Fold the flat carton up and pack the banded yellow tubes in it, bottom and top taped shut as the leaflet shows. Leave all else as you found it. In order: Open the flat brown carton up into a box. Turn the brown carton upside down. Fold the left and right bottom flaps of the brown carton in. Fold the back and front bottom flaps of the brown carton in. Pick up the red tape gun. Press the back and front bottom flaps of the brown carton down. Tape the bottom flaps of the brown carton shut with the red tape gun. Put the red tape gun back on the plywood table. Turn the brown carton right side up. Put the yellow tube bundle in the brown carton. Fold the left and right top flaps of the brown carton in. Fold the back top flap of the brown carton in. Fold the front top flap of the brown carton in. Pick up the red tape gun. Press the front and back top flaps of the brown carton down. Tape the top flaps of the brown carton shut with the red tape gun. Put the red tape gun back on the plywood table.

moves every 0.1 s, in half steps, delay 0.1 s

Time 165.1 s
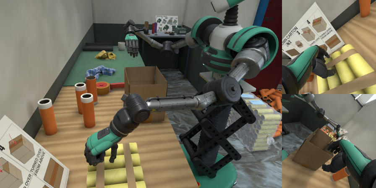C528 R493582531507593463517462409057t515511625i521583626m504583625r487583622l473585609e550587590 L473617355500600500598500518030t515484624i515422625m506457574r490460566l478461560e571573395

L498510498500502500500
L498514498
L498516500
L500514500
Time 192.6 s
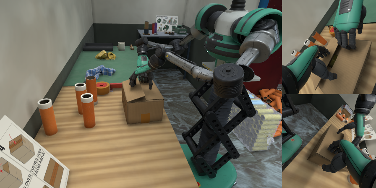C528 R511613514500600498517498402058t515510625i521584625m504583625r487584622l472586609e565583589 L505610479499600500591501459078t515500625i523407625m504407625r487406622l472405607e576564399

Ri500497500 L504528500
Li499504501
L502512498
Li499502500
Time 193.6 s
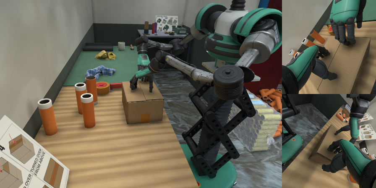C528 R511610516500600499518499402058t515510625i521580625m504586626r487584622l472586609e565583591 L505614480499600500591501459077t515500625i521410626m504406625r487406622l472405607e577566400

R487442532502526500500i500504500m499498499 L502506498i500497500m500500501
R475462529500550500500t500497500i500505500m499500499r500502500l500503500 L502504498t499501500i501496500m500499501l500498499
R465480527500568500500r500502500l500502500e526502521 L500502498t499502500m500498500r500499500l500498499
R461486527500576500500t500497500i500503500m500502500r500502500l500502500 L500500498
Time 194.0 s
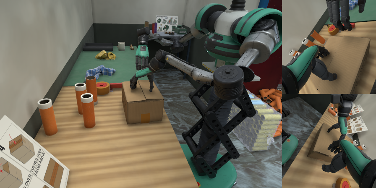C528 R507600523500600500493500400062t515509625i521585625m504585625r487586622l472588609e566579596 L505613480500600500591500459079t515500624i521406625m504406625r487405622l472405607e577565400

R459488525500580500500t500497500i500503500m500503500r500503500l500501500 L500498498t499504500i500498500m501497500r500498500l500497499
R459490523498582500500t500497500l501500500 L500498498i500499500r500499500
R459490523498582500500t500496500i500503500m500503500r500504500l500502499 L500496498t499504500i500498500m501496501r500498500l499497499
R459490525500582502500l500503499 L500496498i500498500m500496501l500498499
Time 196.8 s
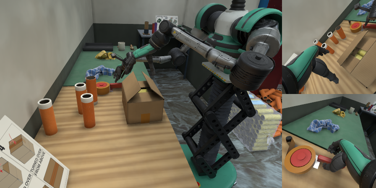C528 R461631548463593493481500598047t515516625i521577625m504578625r488579621l473580609e562591560 L501578448500600500599500483096t515512623i521399626m504394626r487394622l472396603e584549386

hold
R502498502
hold
R500500500
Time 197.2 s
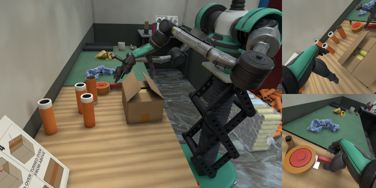C528 R461632548463593493481500598047t515516625i521577625m504578625r488579621l473580609e562591561 L501578448500600500599500483096t515512623i521399626m504394626r487394622l472396603e584549386

R498510498500498498500
R498522498500494498500t500501500r500498500l500498500
R496530498t500506499i500497499m500498499
R494536500498496500500t500502500i500498500m500498500
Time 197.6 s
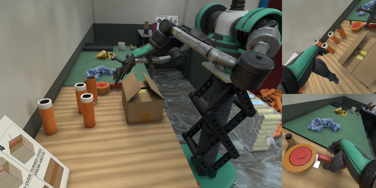C528 R460635548464593492479500598046t515516625i521577625m504578625r488578622l473579609e562591561 L501578448500600500599500483096t515512623i521399626m504394626r487394622l472396603e584549386

R492538498498496500500t500505500i500497500r500496500l500496500
R492536498500498500500t501517497i500491499m500495499r500494500l500494500
R494524498t500504500i500496500m500496500r500496500l500496500
R498514500t500505500i500493500m500491500r500493500l500493500
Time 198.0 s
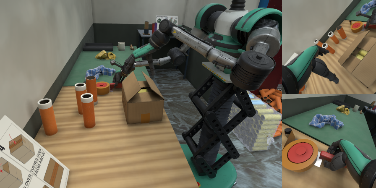C528 R459642547464593491477500597029t516528623i521570625m504574625r488573622l473574609e561591559 L501578448500600500599500483096t515512623i521399626m504394626r487394622l472396603e584549386

Rt499505502i500491501m500490501r500489500l500489500
Ri500490500m500489500r500489500
Rt501511497i500494498m500498499r500496500l500497500
R500500500t503527488i499488495m500497497r500496499
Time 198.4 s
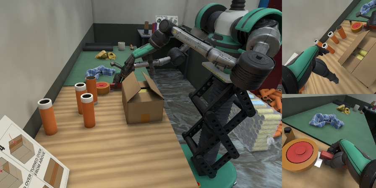C528 R459643547464593491477500597019t515530626i521563626m504564626r487563622l473564609e561591559 L501578448500600500599500483096t515512623i521399626m504394626r487394622l472396603e584549386

Rt505540477i499481491m501493495r500498499
Rt505538479r501494498
Rt505538480i499477491m501488496r501492497l500496500
hold
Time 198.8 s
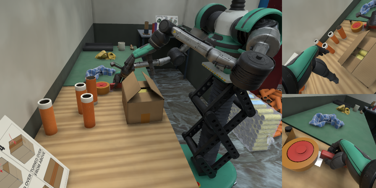C528 R459644547464593492477500597016t515534623i520564625m504565624r488564622l473565609e561591559 L501578448500600500599500483096t515512623i521399626m504394626r487394622l472396603e584549386

Ri500476491
Rt505539479r501494498l500498499
hold
hold
hold
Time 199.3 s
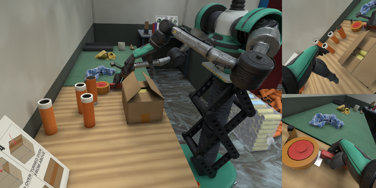C528 R459644547464593492477500597016t516533624i520564625m505563624r488563621l472562609e561591559 L501578448500600500599500483096t515512623i521399626m504394626r487394622l472396603e584549386

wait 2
R500486500
R500474500
R500460500
R502448500
R502440500t503539479m500491496r500496499l501500500
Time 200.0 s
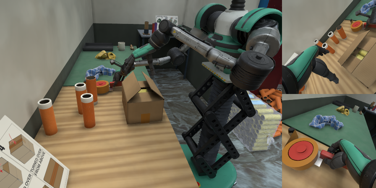C528 R458639547464593492477500597016t516533624i520564625m505563624r488562621l473562609e561591559 L501578448500600500599500483096t515512623i521399626m504394626r487394622l472396603e584549386

R502440500
R506434502
R510426502e496496516
R512422504e496494518
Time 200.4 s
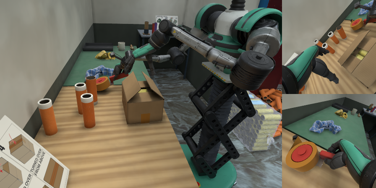C528 R459627547465593492477500597016t516533624i520564625m504563624r488562621l474562609e560590561 L501578448500600500599500483096t515512623i521399626m504394626r487394622l472396603e584549386

R512418504e494494514
R514416504e492492510
R514418502e490492508
R512432502e492492506 Le500492498
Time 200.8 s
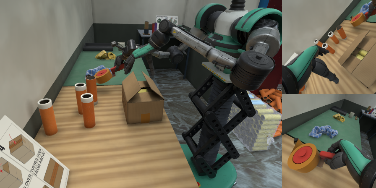C528 R462611548465593492477500597016t515533624i520564625m504564624r488561621l474562609e559589564 L501578448500600500599500483096t515512623i521399626m504394626r487394622l472396603e584549386

R510452502e494494504
R504472502
hold
hold
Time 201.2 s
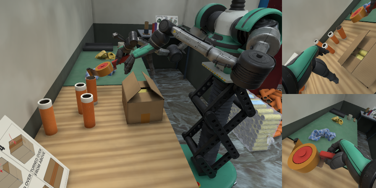C528 R463601549465593492477500597016t515533624i520564625m504564624r488561621l474562609e557587564 L501578448500600500599500483096t515512623i521399626m504394626r487394622l472396603e584548385

Ri500476490m500491498l499500500
R502494500498498502500
R502486508500490500500
R500474518504478498500i496478491m500490497r500497499l500499500
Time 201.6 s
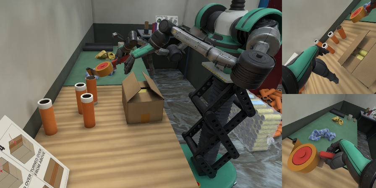C528 R463601549465593491477500597016t515533624i524563625m504564624r488561621l473562609e557587564 L501578448500600500599500483096t515512623i521399626m504394626r487394622l472396603e584548385

R499460528508462494500
R497450538510452492500
R497446542510448490500
R499446542510446488500
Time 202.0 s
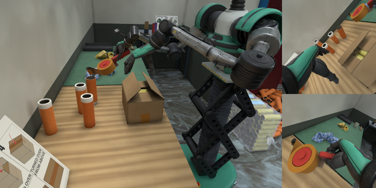C528 R463594554473595489454497589016t514532624i524562625m504564625r487560621l473561609e558585572 L501578448500600500599500483096t515512623i521399626m504394626r487394622l472396603e584548385

R499446540510446488500
R497444540510446490500t507540479l500499500
R497444540510446490500e491460548
R497446540512446488500e489458544
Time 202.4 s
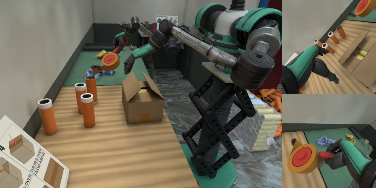C528 R463584562487598488423497564016t514532624i524562625m504564625r487560621l473560609e557580583 L501578448500600500599500483096t515512623i521399626m504394626r487394622l472396603e584548385

R499452540512448490500e491462540
R501460538512448494500i496477490
R501466538512446500500
R501472536512446504500
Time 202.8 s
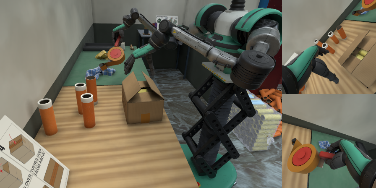C528 R463575571498600495405499530016t515532624i525562625m504564625r487560621l473560609e555572591 L501578448500600500599500483096t515512623i521399626m504394626r487394622l472396603e584548385

R501478536512446504500
R501480536514446504500
R501480536514446506500
R503480536514446506500t507540478i493477489
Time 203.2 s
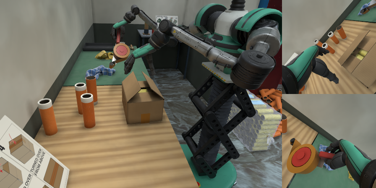C528 R463571578496600504400496491016t515532624i527562625m504564625r487559620l473560609e557568598 L501578448500600500599500483096t515512623i521399626m504394626r487394622l472396603e584548385

R503480536514446504500
R503478536512446504500
R503478536512446504500i502476490
R503480536514446504500
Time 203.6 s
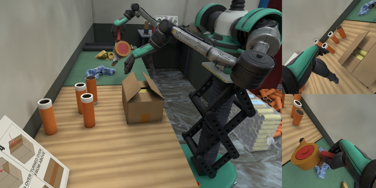C528 R463567586489599512412496453015t517534623i516565625m503563624r487559620l473560609e558563602 L501578448500600500599500483096t515512623i521399626m504394626r487394622l472396603e584548385

R503482534514446506500t503537480i504474490
R503484530512446508500
R505490524510446510500
R506494520508448516500t502537480i502473489
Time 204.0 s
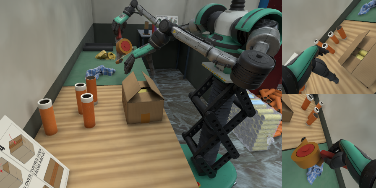C528 R463564593479597516437499423015t519534623i518565625m504563625r488558620l473560609e557558604 L501578448500600500599500483096t515512623i521399626m504394626r487394622l472396603e584548385

R506496516508448518500
R506498516508448518500t500537480r500498500
R504496514506446518500t501539479i488478490m501488495
R504500514506446518500t503540478r500498500l501498500
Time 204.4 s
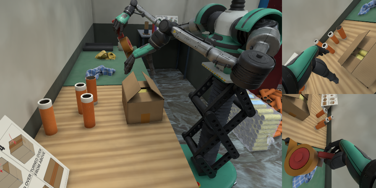C528 R463563597462592511470499405016t517532624i532560624m504565626r488558620l473561609e557556605 L501578448500600500599500483096t515512623i521399626m504394626r487394622l472396603e584548385

R504498516506448518500
R504500516508448518500t505538480i502476491m500490496r501496499l500499500
R504498516508448518500
R504498516508448518500t502537480i505475490r500499500l499501500
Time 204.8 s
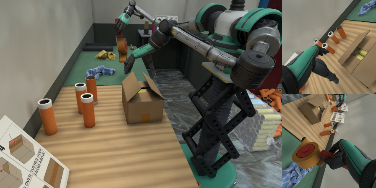C528 R463564600448586497508501400015t517534623i515565625m504563625r488556620l473559609e554553604 L501578448500600500599500483096t515512623i521399626m504394626r487394622l472396603e584548385

R504498514506458514500
R502498510504470510500t500536481i503473489r500501500
R502496504502484506500
R502496500502494502500m501490496r500499499
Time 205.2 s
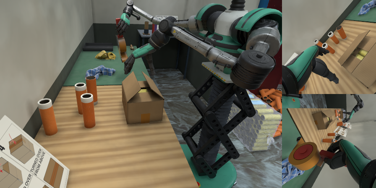C528 R463564602442580483537508407016t518534623i522565626m504564625r487557621l472560609e550546602 L501578448500600500599500483096t515512623i521399626m504394626r487394622l472396603e584548385

Rr501496498
hold
R502496500502500500500
B500504499
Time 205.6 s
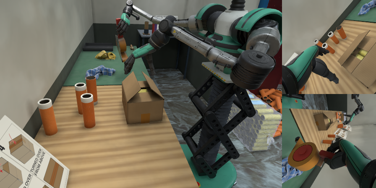C528 R463564602442579482540508409016t518534623i523565626m504564625r488557620l472560609e550546601 L501578448500600500599500483096t515512623i521399626m504394626r487394622l472396603e584548385

B500511496
B500520493
Rt499537481r500496498 B501528491
B501535489
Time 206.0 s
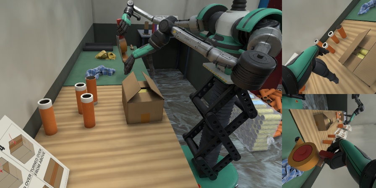C528 R465564600442579483538509408016t518534623i523565626m505564625r488557620l472560609e552546598 L501578445500600500598500482096t515512623i521399626m504394626r487394622l472396603e584548382

B501542487
B501549484
B502554482
B502558481
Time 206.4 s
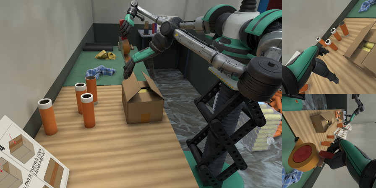C528 R472564587441579486535509407016t517533624i523564625m505564625r488556620l472560609e557546584 L501578432500600500597500478096t515512623i521399626m504394626r487394622l472396603e582548366

B502561481
B502564479
B503565479
B502566479
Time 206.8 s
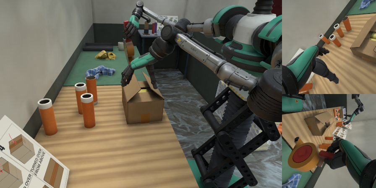C528 R480564570440579489529509405016t517533624i523564625m505564625r488556620l472560609e565546562 L501578413500600500596500472096t515512623i521399626m504394626r487394622l472396603e577548344

B502564479
B502562480
B502559481
B502555482
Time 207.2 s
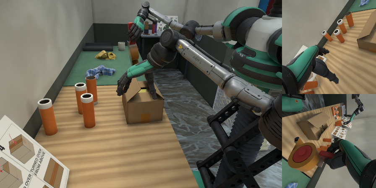C528 R487563551440579493524509403016t517533624i523564625m505564625r488556620l472560609e572546539 L499578393500600500594500467096t515512623i521399626m504394626r487394622l472396603e571548320

B502549484
B501542487
Rt499537481r501495498 B500536489
B501528490
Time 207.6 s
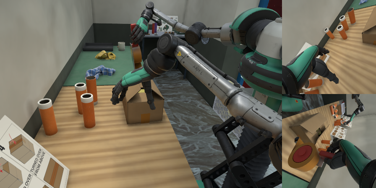C528 R492563537440580496519509402016t517533624i523564625m505564625r488556620l472560609e577546520 L496578379500600501593500462096t515512623i521399626m504394626r487394622l472396603e565548302

B501520493
B500512496
hold
hold
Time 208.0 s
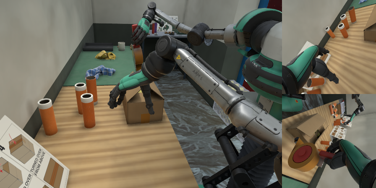C528 R494563532439580497517509402016t517533624i523564625m505564625r488556620l472560609e578546512 L495578374500600501592500461096t515512623i521399626m504394626r487394622l472396603e562548294

hold
hold
hold
hold
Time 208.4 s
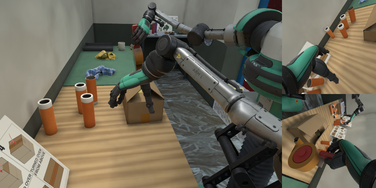C528 R494564533439579496517509402016t516533624i523564625m505564625r488556620l472560609e578546512 L496578375500600500592500461096t515512623i521399626m504394626r487394622l472396603e562548294

hold
hold
hold
R502500500 L502502500e500510502
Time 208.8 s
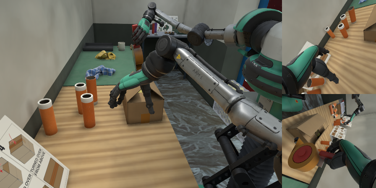C528 R494564533439579496518509402016t516533624i523564625m505564625r488556620l472560609e578546512 L496578374500600500592500461096t515512623i521399626m504394626r487394622l472396603e562548294

R500512498e494520496 L500516498e498538508
R500532498e490542496 L500536498e496570512
R500548498e490560496 L500550500e496588514
R500552500e494562498 L500554500e496588514
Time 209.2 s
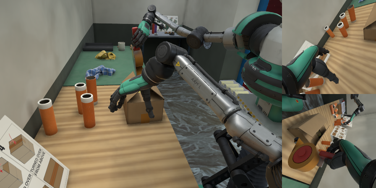C528 R494569533440580496518509402016t516533624i523563625m505564625r488556620l472560609e578550511 L496583374500600500592500461096t515512623i521399626m504394626r487394622l472396603e562556295

R500544500e494556500 L500548500e496578512
R502538498e494554500 L502540498e494572512
R504524498e492548500 L502526498e490568512
Re492532500 Le490552514
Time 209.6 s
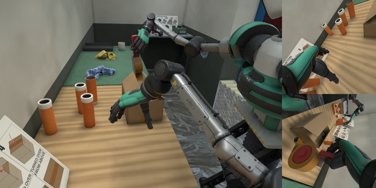C528 R494579533439580496518509402016t516533624i523563625m505564625r488556620l472560609e576562511 L495593374500600500592500461096t515512623i521399626m504394626r487394622l472396603e562573297

R504494500
L502496500
hold
hold
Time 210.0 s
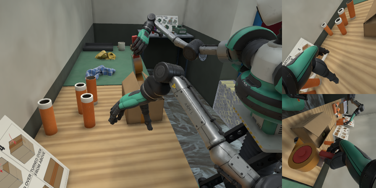C528 R494579533439579496517509402016t516533624i523563625m505564625r488556620l472560609e575567511 L495593374500600500592500461096t515512623i521399626m504394626r487394622l472396603e560579299

R500500496 L508498520
R498500494 L515494546
R500500492e508502506 L524486577
R502498492e510500508 L530482599
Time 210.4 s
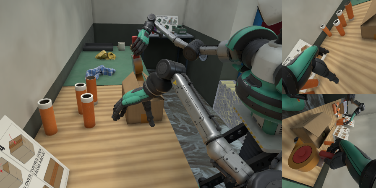C528 R494579532439579496518509402016t516533624i523563625m505564625r488556620l472560609e575567511 L498593380500600500592500461096t515512623i521399626m504394626r487394622l472396603e558580302

R504498492502498500500t499537481i497474489r501494497e508500508 L536480609
R502498490e506500506 L536482609
R500498490500498500500i500476490e506500506 L536482607
R500498490i505478492e506498506 L532482609
